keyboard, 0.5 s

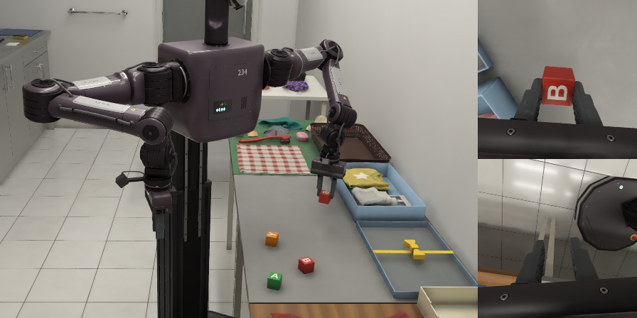R -176 694 1248, 0 100 0, -32 0 95, 30. L 333 800 1741, -1 100 -1, -91 0 40, 34. Base. Camera 1705, 2 37 93, 100 -4 0

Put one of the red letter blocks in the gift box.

L> d78 r14 w53 q9 x6
